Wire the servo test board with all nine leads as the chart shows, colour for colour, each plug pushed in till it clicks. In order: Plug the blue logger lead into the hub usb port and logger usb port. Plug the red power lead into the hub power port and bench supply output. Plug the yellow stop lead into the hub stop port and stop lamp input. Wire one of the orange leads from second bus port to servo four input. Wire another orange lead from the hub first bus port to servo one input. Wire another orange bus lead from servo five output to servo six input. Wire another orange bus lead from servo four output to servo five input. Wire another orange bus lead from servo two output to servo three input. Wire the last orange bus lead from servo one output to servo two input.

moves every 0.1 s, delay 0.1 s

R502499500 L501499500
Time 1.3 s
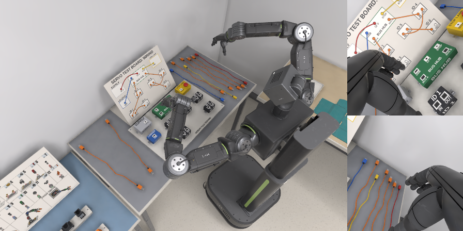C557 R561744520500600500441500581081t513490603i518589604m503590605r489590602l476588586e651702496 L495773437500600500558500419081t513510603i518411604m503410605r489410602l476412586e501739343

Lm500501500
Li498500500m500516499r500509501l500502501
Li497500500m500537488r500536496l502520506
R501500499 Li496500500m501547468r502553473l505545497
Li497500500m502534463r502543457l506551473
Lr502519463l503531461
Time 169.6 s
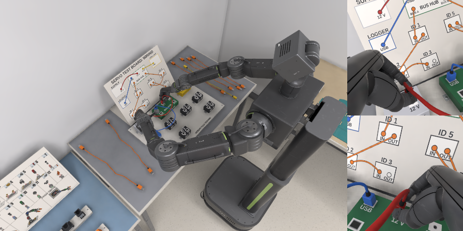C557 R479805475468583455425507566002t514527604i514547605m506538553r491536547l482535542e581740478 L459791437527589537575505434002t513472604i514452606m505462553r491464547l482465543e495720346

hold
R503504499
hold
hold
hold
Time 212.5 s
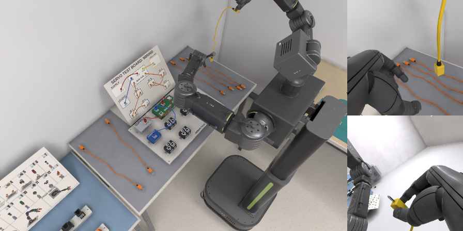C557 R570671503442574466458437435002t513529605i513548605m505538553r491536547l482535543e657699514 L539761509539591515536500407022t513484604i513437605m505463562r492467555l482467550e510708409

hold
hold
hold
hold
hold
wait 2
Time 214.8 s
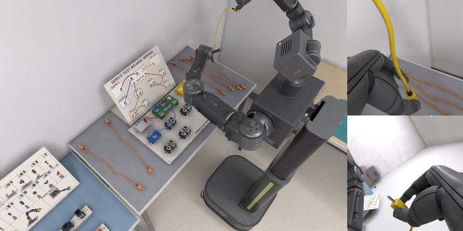C557 R570671503442574466458437435002t513529604i514548605m505538553r491536547l482535543e657699514 L552762519542590510525499403019t513483605i513439605m505463562r492466555l482467550e520716418

hold
hold
hold
hold
hold
hold
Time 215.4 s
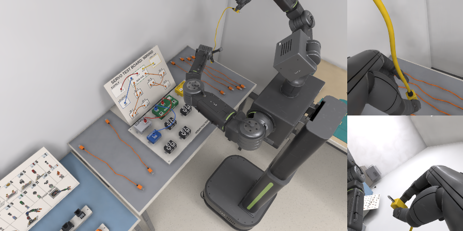C557 R570671503442574466458437435002t513529604i514548605m505538553r491536547l482535543e657699514 L552762519542590510525500403019t513483605i513439605m505463562r492466555l482467550e520716418

hold
hold
hold
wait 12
L501500497
L502502495
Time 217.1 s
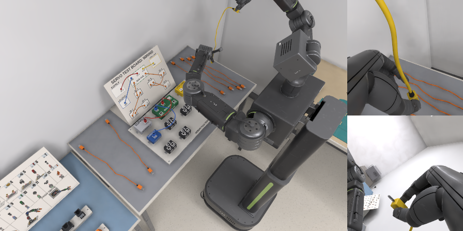C557 R570671503442574466458437435002t513529604i514548605m505538553r491536547l482535543e657699514 L552762519542590510525500403019t513483605i513439605m505463562r492466555l482467550e520716418

L502503494
L503503494500501500500
L502502495
hold
hold
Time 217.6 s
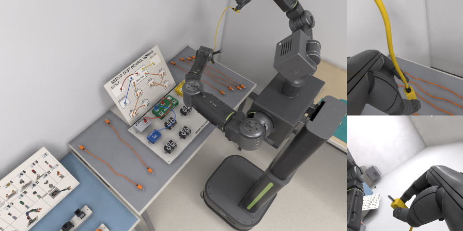C557 R570671503442574466458437435002t513529604i514548605m505538553r491536547l482535543e657699514 L553763517542590510524500403019t513483605i513439605m505463562r492466555l482467550e520716417

hold
Lt500495500i500503500
Lt500493500i500505500
Li500505500
Lt500494500i500506500
Lt500495500i500506500
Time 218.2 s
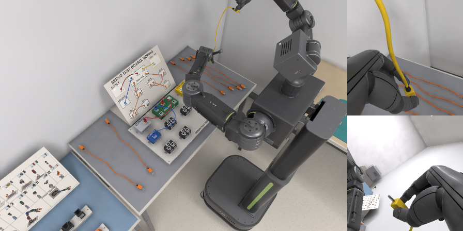C557 R570671503442574466458437435002t513529604i514548605m505538553r491536547l482535543e657699514 L553763517542590510524499403010t513476605i513444606m505463562r492466555l482467550e520717417

Lt499495500i500506500
Lt500494500i501506500
Lt500496500
Lt501492497i501508497
Lt502485494i502515494m500500497r500500498l500500498
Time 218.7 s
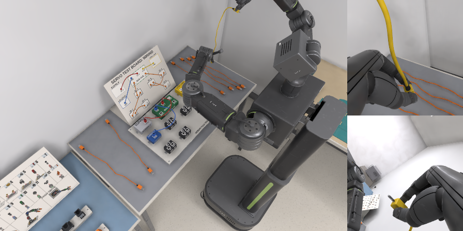C557 R570671503442574466458437435002t513529604i514548605m505538553r491536547l482535543e657699514 L553763517542590510524499403003t513472606i514449606m505463562r492466555l482467550e520717417

Lt502480491i503520491
Lr500500498
Lt502480492m500500497r500500498l500500498
Lt504482493i499520491r500500498
Lt507483493i499521490m500500497r500500498l501500498
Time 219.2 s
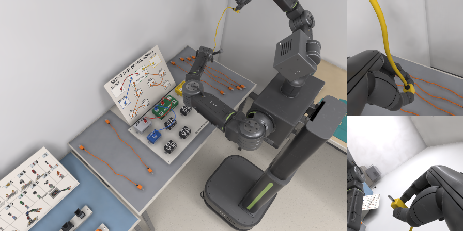C557 R570671503442574466458437435002t513529604i514548605m505538553r491536547l482535543e657699514 L553763517542590510524499403000t509468603i519451606m505463558r492466552l482467547e520717417

hold
Lt509482493i500520491m500500498r500500498l500499498
Li504519492m500500498r500500498l500500498
hold
Lt502480492m500499498r500499498l500499499
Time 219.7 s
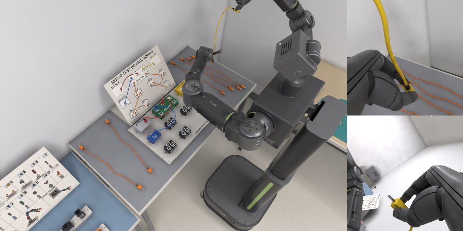C557 R570671503442574466458437435002t513529604i514548605m505538553r491536547l482535543e657699514 L553763517542590510524499403001t515471604i513451605m505463554r492466549l482466544e520717417

hold
hold
R501504497501500500500 L498495495501499500500
R502510496502500499500 L494489491502498501500
R504521495504501497500 L486478484504497502500t500480492r500499499l500500499
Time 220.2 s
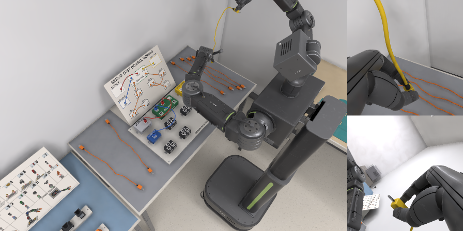C557 R570672503442574467458437435002t513529604i514548605m505538553r491536547l482535543e657699514 L553762517542590510524500403002t516471604i513451605m505462553r492465548l482465543e519716417

R505533493506502496500 L478467477506496504500
R507543492508502495500 L472458470508495505500
R508549491509502494500 L469452466509494506500e467474460
R509552491510502493500 L467449464510494506500e469472458
R509553490510502493500 L466449463510494506500t499480492r499499500
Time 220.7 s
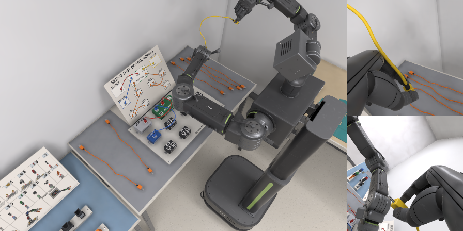C557 R572687501446580475452446431002t513529604i514548605m505538553r491536547l482535543e664702512 L543748508535591522530511405002t516471604i513451605m505462553r492464547l482465542e509710407

R507554490510502493500 L466449463510493506500
R504552488510502494500 L467449464509493506500
R496548484510502494500 L469447466510493506500
R487543479510502493500e498502502 L471445468511492507500
R478539475510503493500e486502508 L476442472513491508500
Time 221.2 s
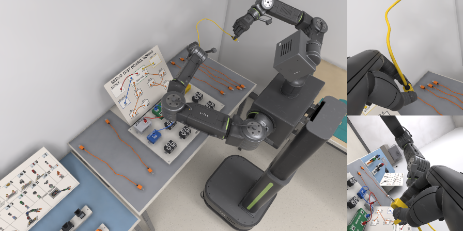C557 R574709497452587488446460426002t513529604i514548605m505538553r491536547l482535543e673705508 L529728495524589538538527412001t514470604i513451606m505462553r491464547l482465542e498700389

R471536471510503493500e476503511 L480438476515490510500
R467534469510503494500e468504513 L485437479516489510500
R466533468510502494500e462504513 L488434482517488511500
R465532468510502494500e456504513 L489435483517488511500
R465532467510502494500e452502512 L490434483518488511500
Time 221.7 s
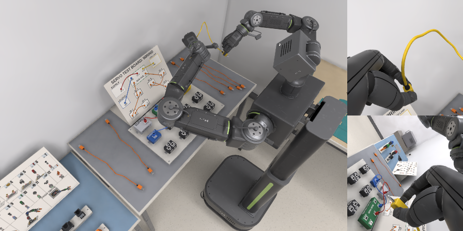C557 R562724487461592502440476424002t513529604i514548605m505538553r491536547l482535543e664706512 L521702487506581558545550426001t513470604i513451606m505462553r491464547l482465542e496693377

R465532467510503494500 L490434483518488511500
R465533467510503494500 L490435484518488511500e503482492
R465532468510503495500 L490437485517488511500e504481495
R467531470509503495500 L491439485517489511500e504483496
R472526474508502496500 L492448487515490509500e503488498
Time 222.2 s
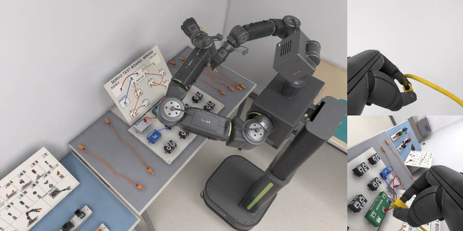C557 R548738475470594516436492424002t513529604i514548605m505538553r491536547l482535543e644707516 L516676482483564575546573449001t513470604i513451606m505462553r491464547l482465542e496686373

R479520480506502497500 L494460490511492507500e502491498
R487512487504501498500 L497475493507495504500
hold
L501494498502499501500
R500500498
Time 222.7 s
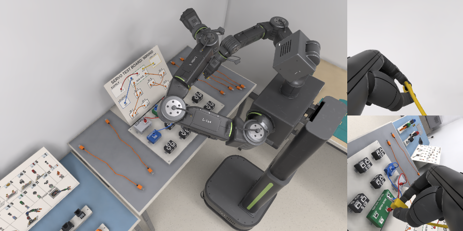C557 R541745469474594522435500424002t513529604i514548605m505538553r491536547l482535543e630708516 L513663479472553580544581462001t512470604i513451606m505462553r491464547l482465542e498682372

hold
hold
Lt504481493
hold
R501499500
hold
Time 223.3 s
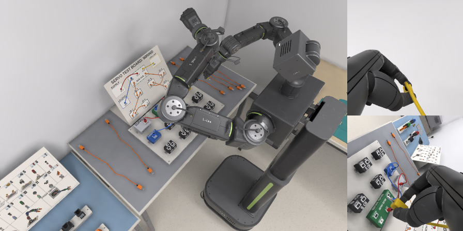C557 R541745469474594522435500424002t513529604i514548605m505538553r491536547l482535543e629708516 L513663479472552581544582463002t512471604i513451605m505462553r491464547l482465542e498682372

hold
R501500500
hold
Lt505480492
hold
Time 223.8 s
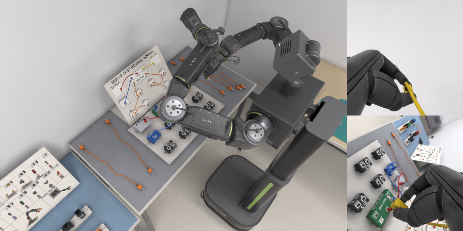C557 R541745469474594522435500424002t513529604i514548605m505538553r491536547l482535543e629709516 L513663479472552581544582463002t512471604i513451605m505462553r491464547l482465542e498682372

hold
Rt501516494i502485494
Rt500506498i501494498
Rt500499500i500501500
Ri500501500
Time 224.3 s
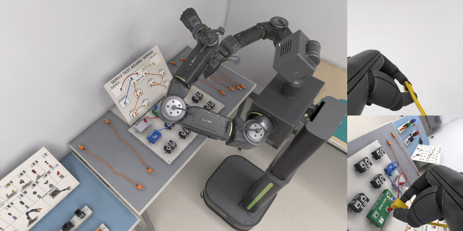C557 R541745469474594522434500424003t513528604i513549606m505538553r491536547l482535543e629709516 L513663479472552581544582463002t513471605i513451605m505462553r491464547l482465542e498682372

Rt501498500i500501500
Rt500498500i500502500
Rt500495500i500505500m500500501r500500501l500500501
Rt500491500i500510500m500499504r500500503l501498502
Rt500491500i500511500m500499503r500499503l501498504
